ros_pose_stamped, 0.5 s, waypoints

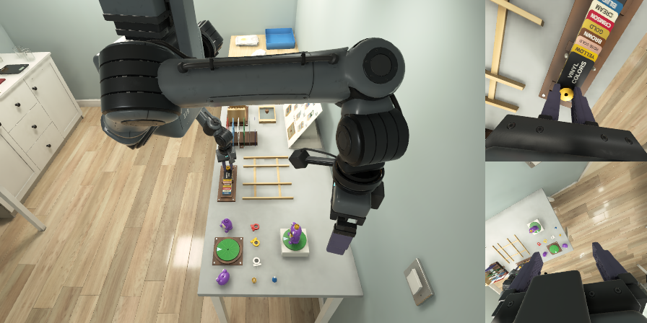R 541 -373 659, 0 0 -100, 0 -100 0, 94. L 71 233 45, 0 0 -100, -88 -48 0, 23. Base. Camera 468 -675 1109, -23 66 -72, 96 28 -5
right_pose: {position: {x: 0.5406, y: -0.3732, z: 0.6590}, orientation: {x: -1.000, y: 0.000, z: 0.000, w: 0.000}}
right_gripper: {position: 0.0940}
left_pose: {position: {x: 0.0706, y: 0.2332, z: 0.0451}, orientation: {x: -0.860, y: 0.511, z: -0.001, w: 0.002}}
left_gripper: {position: 0.0233}
base: {forward: 0.0000, left: 0.0000, turn_left: 0.000}

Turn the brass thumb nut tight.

right_pose: {position: {x: 0.5407, y: -0.3737, z: 0.6593}, orientation: {x: -1.000, y: 0.000, z: 0.000, w: 0.000}}
left_pose: {position: {x: 0.0710, y: 0.2324, z: 0.0450}, orientation: {x: -0.452, y: 0.892, z: -0.001, w: -0.002}}
left_gripper: {position: 0.0155}
base: {forward: -0.0001, left: -0.0003, turn_left: 0.000}
